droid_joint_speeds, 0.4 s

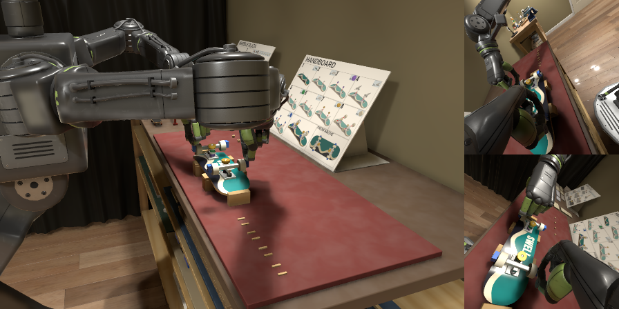R joints 98 42 -105 104 109 -45 -25, 453 -68 83, -1 0 -100, 21 98 0, 0, tips 18 40 106, 19 50 107, 6 45 64, -10 43 57, -22 41 52. L joints 103 51 -110 127 93 -41 -3, 358 77 85, -1 0 -100, -23 97 0, 0, tips 17 -40 106, 21 -50 107, 7 -45 63, -10 -43 56, -22 -42 51. Torso joints 402. Base. Camera 136 -851 425, 31 88 -36, 94 -34 -1

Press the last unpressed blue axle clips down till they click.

[0.07, 0.03, 0.02, 0.03, 0.05, -0.05, 0.02, 0.95, -0.006, -0.040, 0.009, -0.007, 0.047, 0.007, 0.000, -0.002, 0.015, 0.000, -0.004, 0.012, 0.001, -0.003, 0.008, 0.06, 0.03, 0.06, 0.00, 0.11, -0.07, -0.04, 0.96, -0.004, 0.043, 0.011, -0.004, -0.048, 0.008, 0.000, 0.001, 0.013, 0.001, 0.004, 0.010, -0.001, 0.001, 0.010, 0.000, 0.000, 0.000, 0.000]
